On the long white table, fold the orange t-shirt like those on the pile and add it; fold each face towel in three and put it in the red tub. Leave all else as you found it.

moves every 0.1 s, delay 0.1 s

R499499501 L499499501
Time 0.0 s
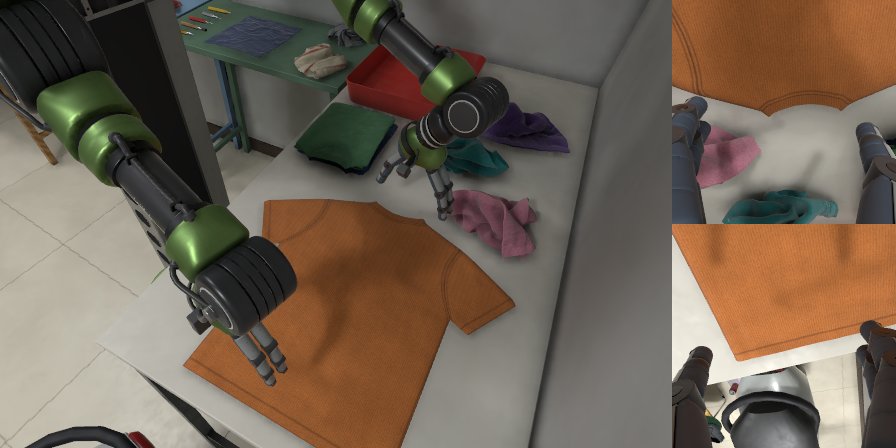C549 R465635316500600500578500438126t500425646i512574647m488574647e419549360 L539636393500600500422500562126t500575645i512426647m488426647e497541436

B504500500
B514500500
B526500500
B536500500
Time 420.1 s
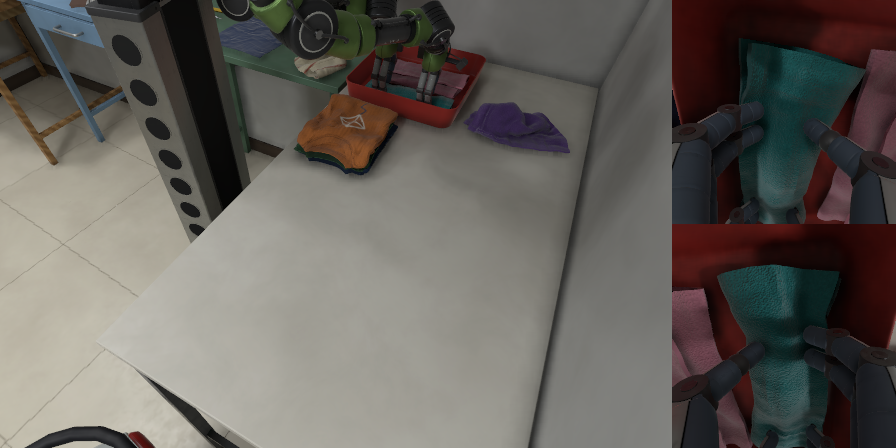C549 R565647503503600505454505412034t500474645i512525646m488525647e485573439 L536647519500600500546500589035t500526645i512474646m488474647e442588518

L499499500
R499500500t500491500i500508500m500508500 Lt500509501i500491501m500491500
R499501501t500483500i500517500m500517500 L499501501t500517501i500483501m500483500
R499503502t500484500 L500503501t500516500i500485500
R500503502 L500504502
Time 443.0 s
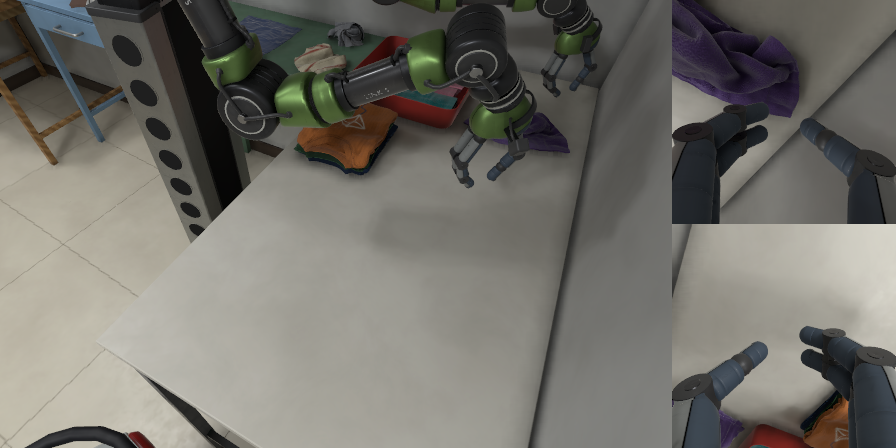C549 R562610379500600500401500485028t500477645i512522646m488522647e467587399 L639623472516599495598484510028t500523645i512479646m488478646e529569496

hold
hold
L499499500
hold
L499499499
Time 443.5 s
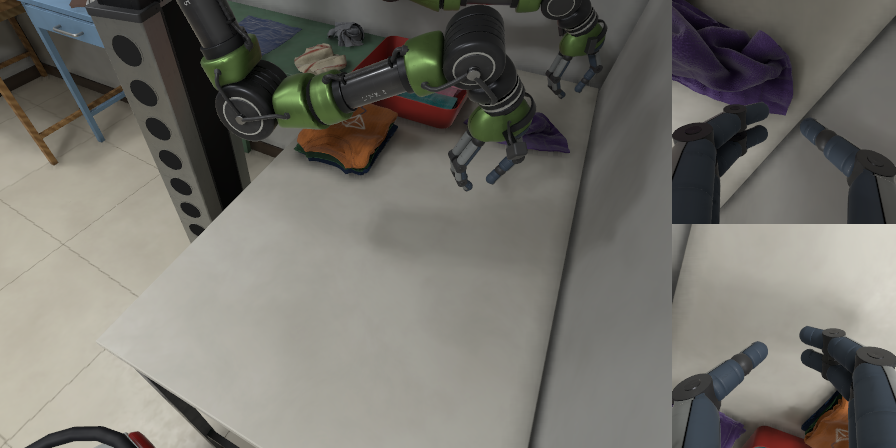C549 R561610377500600500401500487028t500477645i512522646m488522647e467587398 L641624472517598495598483508028t500523645i512479646m488478646e531568496

L501498495500501501500
L502497491501501502500
L505496486501501503500
L506496483501500503500
L506496482500500503500
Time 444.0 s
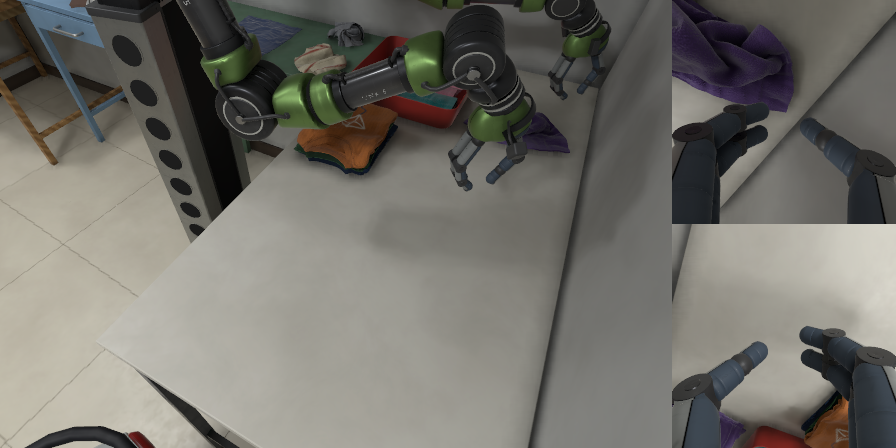C549 R561610377500600500401500487028t500477645i512522646m488522647e467587398 L642623469515599496599485507028t500523645i512479646m488478646e533566495

L505496484500500503500
L503496489
hold
hold
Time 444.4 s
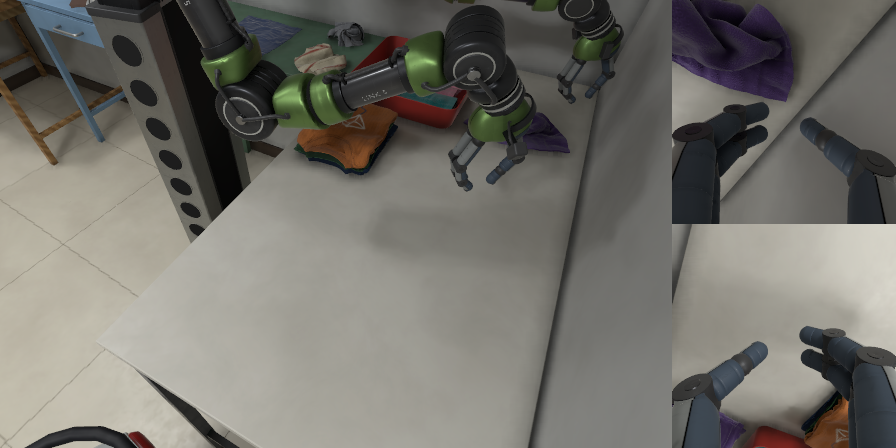C549 R561610377500600500401500487028t500477645i512522646m488522647e467587398 L645623464512599496599488507028t500523645i512479646m488478646e538559491

hold
L499499501
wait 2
R499501500 L499500501
R499505501e502506499 L498505501e502504499
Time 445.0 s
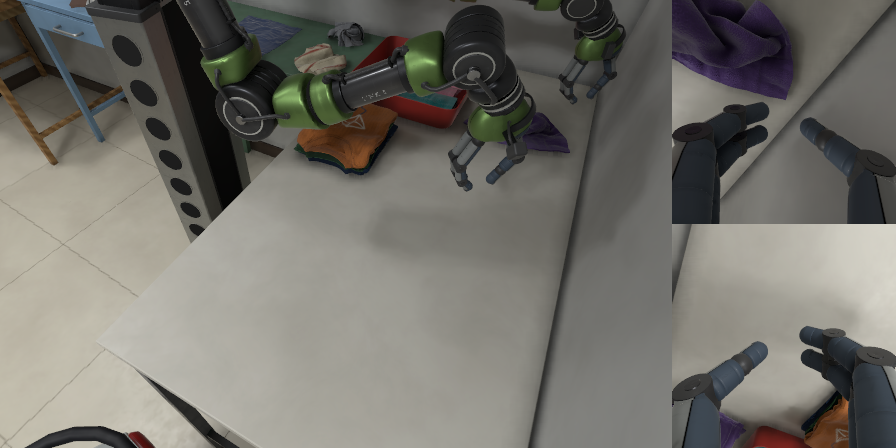C549 R561610377500600500401500487028t500477645i512522646m488522647e467587398 L645622463512599496599489507028t500523645i512479646m488478646e539559491

R499513501e502514499 L498513501e502512499
R499522501e502522500 L498522500e502520499
R499530500e501526500 L499530500e503522499
R500532500e501527500 L499531500e504523498
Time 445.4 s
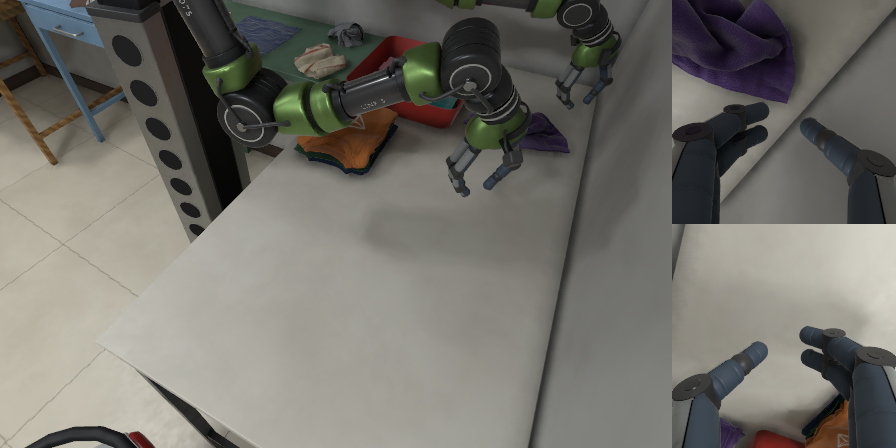C549 R561615377500600500401500487028t500477645i512522646m488522647e467590399 L645627464512599496599489507028t500523645i512479646m488478646e539562491

R499531500e500527500 L499531500e503523499
R499528500e501527500 L499528501e503524499
R498527500e502527500 L498526501e502524499
R499526500e502526499 L499525501e502524499
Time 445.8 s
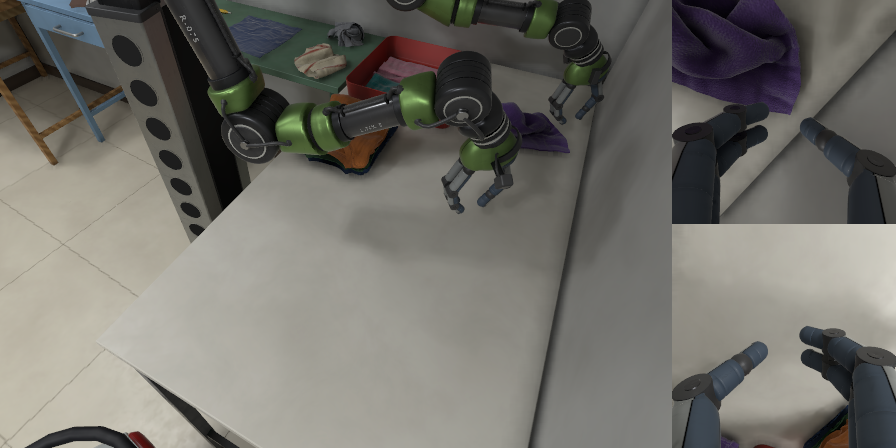C549 R561625377500600500401500487028t500477645i512522646m488522647e466599399 L645638463512599496599489507028t500523645i512479646m488478646e539571491

R499525500e502526499 L499524500e502524499
R499525501e503526499 L499525500e502524499
R499525501e502527499 L499525500e502525499
R499526501e502527499 L498526500e502525499
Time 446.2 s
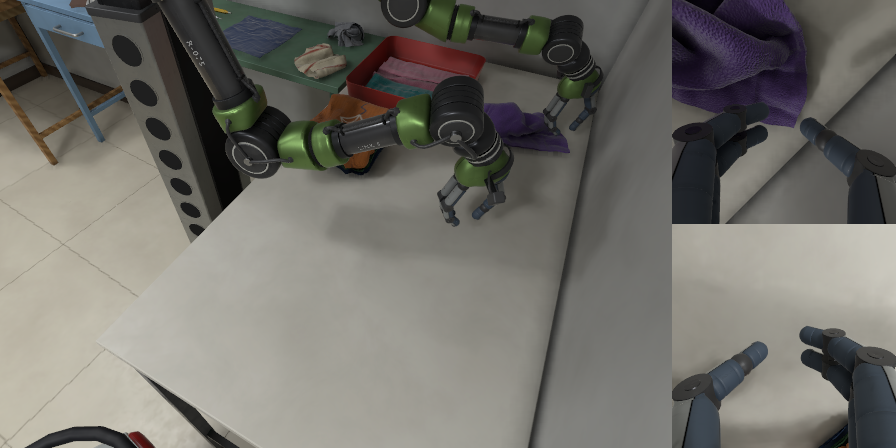C549 R561634377500600500401500487028t500477645i512522646m488522647e466608399 L645646463512599496599489507028t500523645i512479646m488478646e539580491

R499524500e503526499 L498523501e502525499
R499518500e504523499 L498517501e501524499
L499509501e501515499
hold
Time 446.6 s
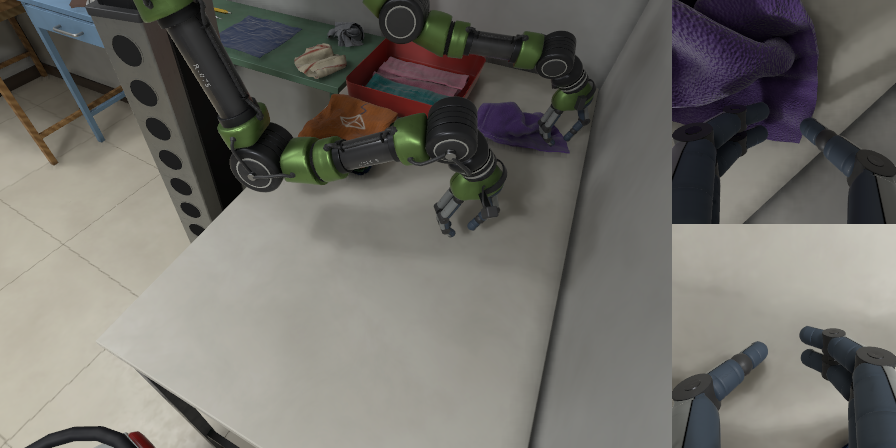C549 R561641377500600500401500487028t500477645i512522646m488522647e466617399 L645654463512599496599489507028t500523645i512479646m488478646e539589491

hold
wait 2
L499500500
L499501500
hold
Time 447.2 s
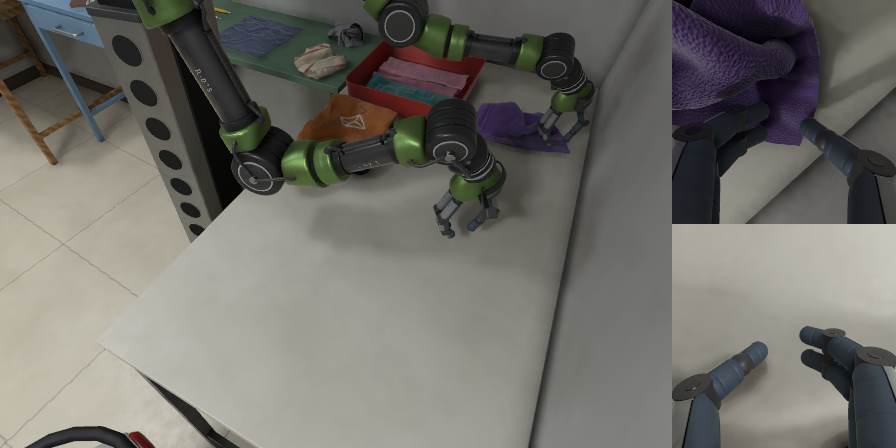C549 R561642377500600500401500487028t500477645i512522646m488522647e467619398 L645654464512599496599489507028t500523645i512479646m488478646e539591491

hold
L499500500
L499501500
hold
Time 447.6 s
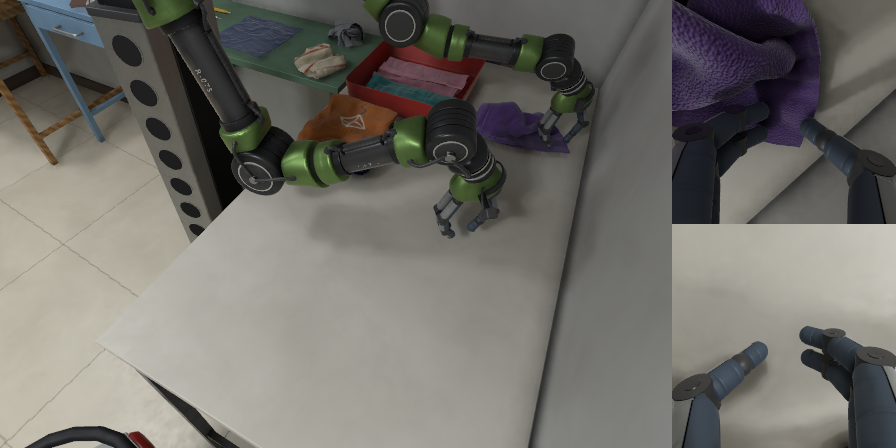C549 R561642377500600500401500487028t500477645i512522646m488522647e467619398 L645655463512599496599489507028t500523645i512479646m488478646e539591491

L499501501
L499501501
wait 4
L498500500i500499501
L497500497500501500500
L496501493500502500500
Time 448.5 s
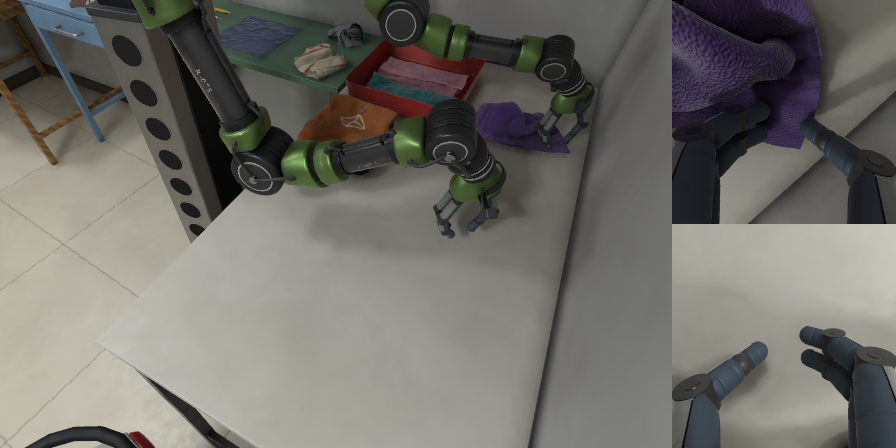C549 R561642377500600500401500487028t500477645i512522646m488522647e467619398 L645655463512599496599489507028t500523645i512479646m488478646e539590491

L494500488501503500500i500498501
L492500485501504500500
L490500481501505500500m500499501
L488501479500506500500
